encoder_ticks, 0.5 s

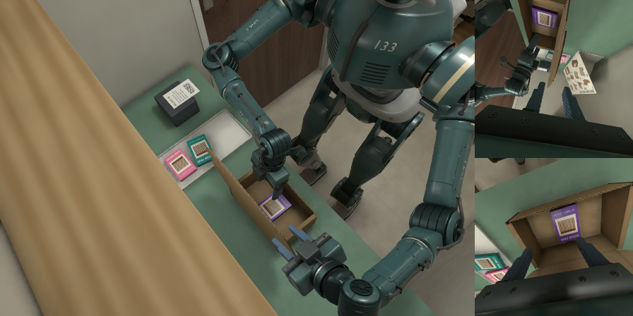R joints 73 12 -86 94 62 -90 87, 448 16 119, 18 -1 -98, 11 99 1, 86. L joints 62 32 -22 68 99 -105 -62, 550 200 329, -4 -82 -57, 100 -5 1, 35. Torso joints 439. Base. Camera 676 308 1060, -21 -39 -90, -76 64 -10
2874,2186,1067,3115,2758,1023,3040,86,2749,2412,1801,2822,3174,859,1342,35,439,0,0,2048

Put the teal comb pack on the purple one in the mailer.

2846,2449,1093,3318,2759,1002,3186,86,2750,2412,1801,2822,3174,859,1343,35,439,0,0,2048
